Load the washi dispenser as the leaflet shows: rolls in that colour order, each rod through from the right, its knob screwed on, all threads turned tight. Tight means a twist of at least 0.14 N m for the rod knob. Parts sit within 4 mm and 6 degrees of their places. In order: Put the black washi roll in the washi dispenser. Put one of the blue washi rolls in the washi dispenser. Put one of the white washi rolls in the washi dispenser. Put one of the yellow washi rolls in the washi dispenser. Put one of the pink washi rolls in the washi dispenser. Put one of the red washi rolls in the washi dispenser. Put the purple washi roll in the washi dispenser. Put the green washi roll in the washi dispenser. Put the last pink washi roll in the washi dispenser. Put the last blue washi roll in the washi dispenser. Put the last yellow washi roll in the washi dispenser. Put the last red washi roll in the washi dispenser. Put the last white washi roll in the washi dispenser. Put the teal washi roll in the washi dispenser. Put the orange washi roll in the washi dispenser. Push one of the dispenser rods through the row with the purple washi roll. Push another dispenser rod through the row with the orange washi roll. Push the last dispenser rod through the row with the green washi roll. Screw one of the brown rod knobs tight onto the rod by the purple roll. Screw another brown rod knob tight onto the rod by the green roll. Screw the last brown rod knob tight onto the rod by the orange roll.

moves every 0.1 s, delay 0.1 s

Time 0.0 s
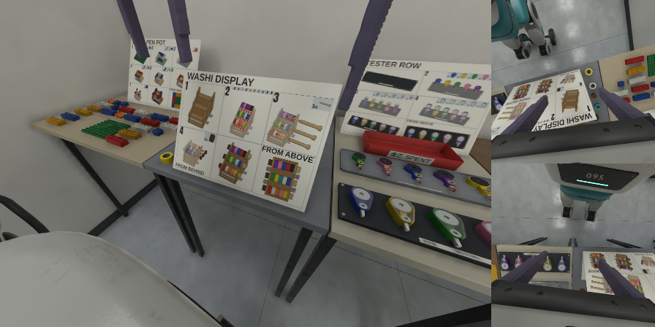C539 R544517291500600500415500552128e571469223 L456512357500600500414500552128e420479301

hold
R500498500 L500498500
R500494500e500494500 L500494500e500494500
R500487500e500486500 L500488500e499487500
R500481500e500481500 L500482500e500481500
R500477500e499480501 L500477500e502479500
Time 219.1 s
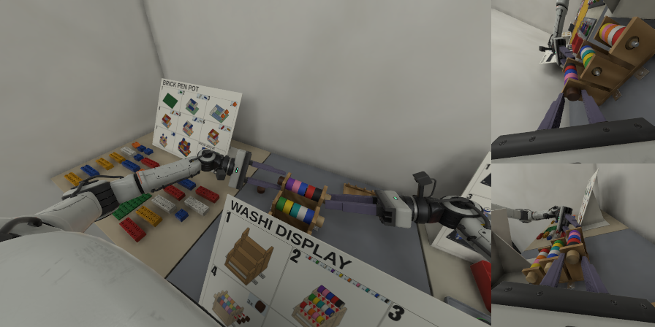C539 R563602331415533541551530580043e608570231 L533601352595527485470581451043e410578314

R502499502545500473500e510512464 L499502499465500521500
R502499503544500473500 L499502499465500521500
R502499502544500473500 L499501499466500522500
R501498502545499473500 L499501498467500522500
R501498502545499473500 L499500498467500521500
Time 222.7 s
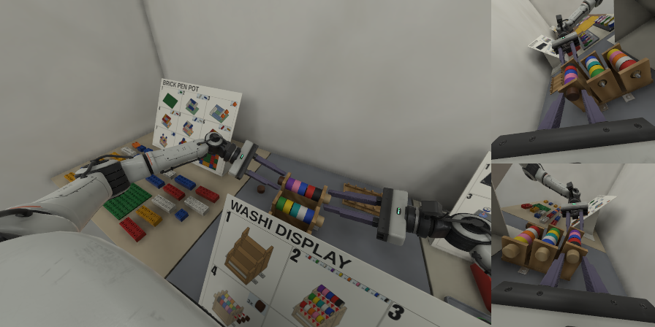C539 R564602332427532561550463579043e611579216 L532601351585542469452541423043e418568323

R501498502545500473500 L499500498466500521500
R500498501545499473500 L500500498467500522500
R501498501534500479477e469534491 L500499499475500517477
R501500500516501490500 L500500499488500508500
hold
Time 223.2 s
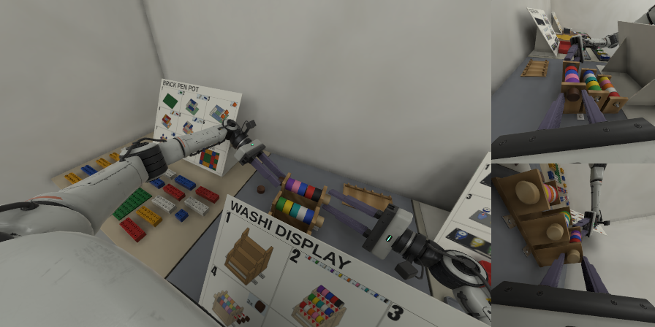C539 R564601332438509578514404523043e599596205 L532601351568545442449472419043e440562331

hold
L500500500
hold
hold
hold
R499501500491499506500 L500501501507500495500
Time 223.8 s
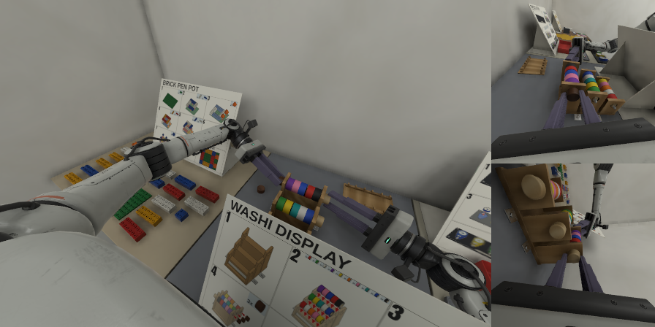C539 R564600332439508579512403519031e598597205 L532601350567545441449469419031e441562331

R499501500473499516500 L501501501520500487500
R498502499461500524500 L501501501530500482500
R498502498457500527500 L500501501533500480500
R498502498455501528500 L501500502534500479500
R498501499455501527500 L501500502534500479500
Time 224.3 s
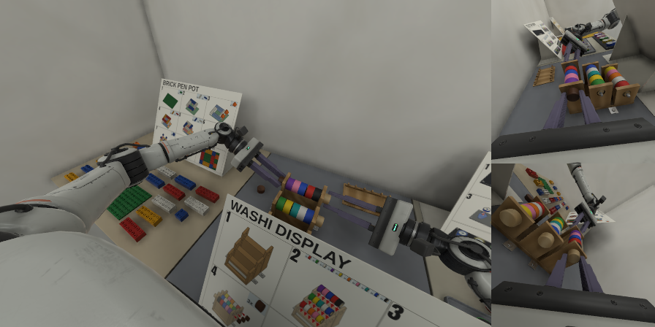C539 R564601332432525569539433563031e607586210 L532601351579546459448515416031e425565327

R498501498455501528500 L500499502534500480500
R498500498454501528500 L501498502534501479500e477515480
R499500498454501528500 L501498502535501479500
R499499498455501528500 L501498501535501479500
R499499499463501522500 L500498500529501483500
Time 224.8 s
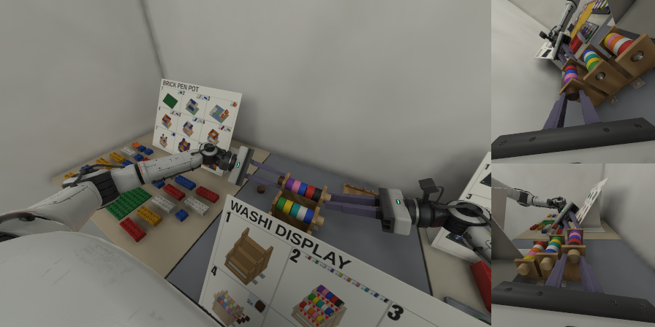C539 R563602331416533542551526582031e608575228 L533601352594529485467579447031e410574316

R499499500481501511500 L499499500515500490500
hold
hold
R500501500499500500500
hold
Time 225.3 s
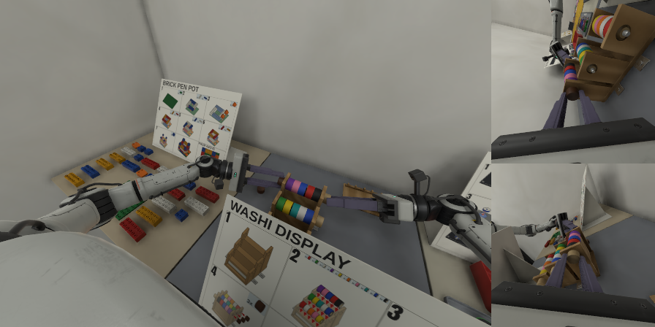C539 R563601330410527533543560567031e604572236 L532601352598517491481593470031e409581310

R500501500499500500516 L500500501500500499516
hold
L500499500
R500500500500500500500
hold
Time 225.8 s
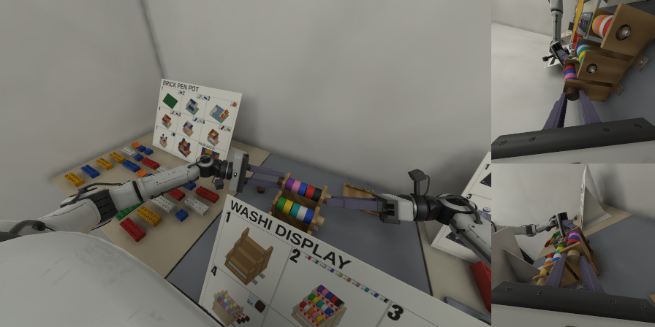C539 R563602330410527533543561567045e604572237 L533601352598517491481593470031e409581311

R500500500 L500501500500500500500
hold
hold
hold
R513496495502500499500 L485498500499500501500
R524492489505500498500 L471496500496498503500
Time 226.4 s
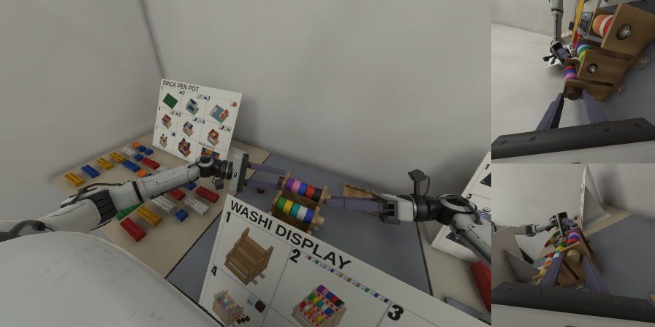C539 R563602330410527533543561567047e604572237 L533601352598516491481594470047e409581310

R518493486516500492500 L470498496486494510500
R504498485528500486500 L476503490476490517500
R497501485533501484500 L481505488472487520500
R493501486533501484500 L484506487471487520500
R491502488532500483500 L486506486470487520500
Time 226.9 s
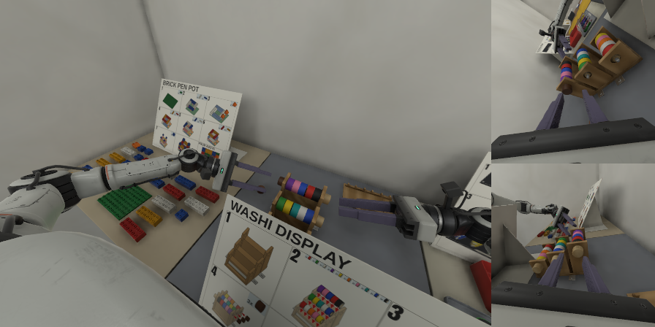C539 R569600323415530544551524582047e611575220 L519601349593537496468574440047e395564310

R490504488532500482500 L486506485470486520500
R490505487532500481500 L485506485471485521500
R490506487532501480500 L484507485472483522500
R490508487531501480500 L484507484473481522500
R490509487531501479500e490515468 L484507484474479523500
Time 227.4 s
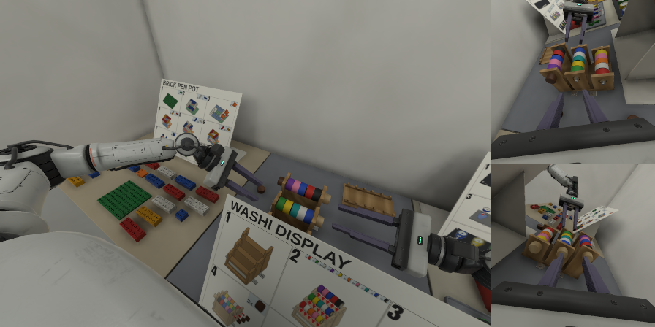C539 R563602316427526563548454575047e611584199 L511604341574567491472518406047e394552314

R488509493528501480500 L484507484477477524500
R485509500523501484500 L484508484479476524500
R483506508515501490500 L483508484480475524500
R484505513 L483508484481475525500
R490503510 L483507484483474525500e520497514
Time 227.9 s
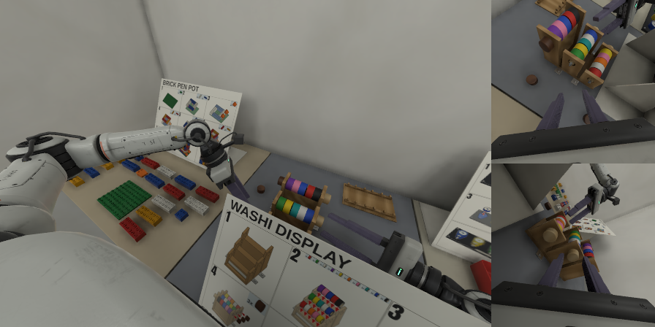C539 R556606315436517575527414543047e603592189 L501608332543589484518473405047e401551319

R496502504 L483507483485474526500
R500500500500500500500 L483506483487474527500
L483506483487474527500
R500500500 L483505483488474527500
L484505483489474527500
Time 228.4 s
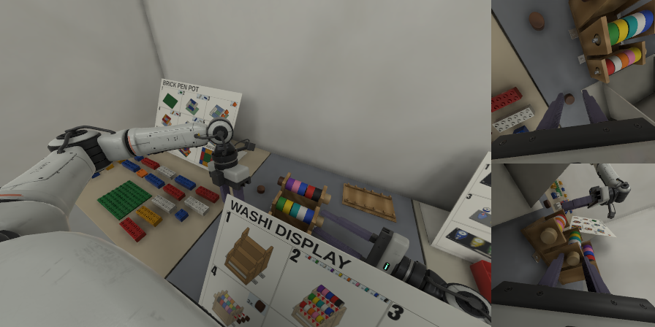C539 R554607317436517575527413542047e602594192 L492612323508595470573474437047e413552326

L487504485491478523500
L490503489493483517500
L494501493496490510500
hold
hold
